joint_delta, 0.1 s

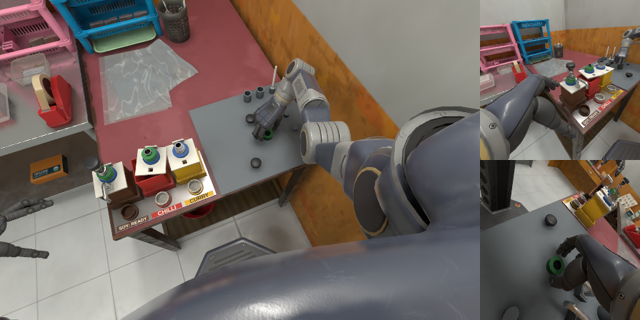R joints 23 45 -4 26 31 -95 -130, 487 -289 31, -1 0 -100, -27 96 0, 52, tips 15 13 124, 23 79 125, 6 81 125, -10 41 66, -21 39 60. L joints 97 23 -45 80 79 -102 -50, 350 373 192, 4 -61 -79, -92 28 -26, 96, tips 15 12 123, 21 -106 124, 4 -106 125, -13 -107 122, -28 -104 102. Torso joints 699. Base. Head -22 64. Camera 91 -22 763, 40 -16 -90, -37 -93 0

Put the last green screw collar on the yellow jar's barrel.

R500503500489500508495492t500504500i500496500m500495500r500500500l500500500
